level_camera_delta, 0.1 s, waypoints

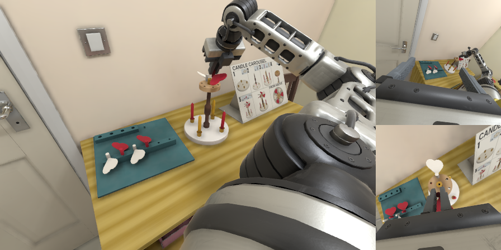R 90 190 579, -14 81 56, 97 0 25, 10. L -346 -14 -64, 9 17 98, 98 -20 -5, 110. Base. Head -58 37. Camera 485, 0 60 80, 100 0 0

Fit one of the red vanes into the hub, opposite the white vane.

R500510500500499500490 L500500501 B500500500 E505499
